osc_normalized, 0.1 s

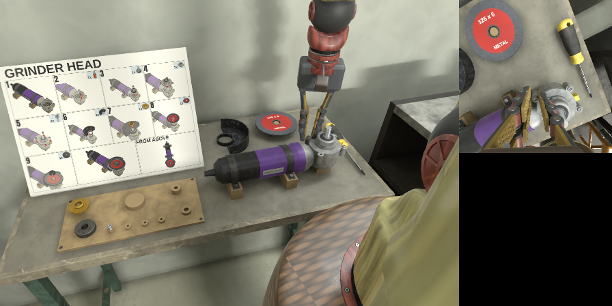R 465 -160 899, 0 1 -100, -55 -83 0, 16. Camera -31 256 1345, 71 -29 -64, -39 -92 -2

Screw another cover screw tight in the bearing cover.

[0.002, 0.001, 0.002, 0.000, -0.001, 0.013, 0.75]
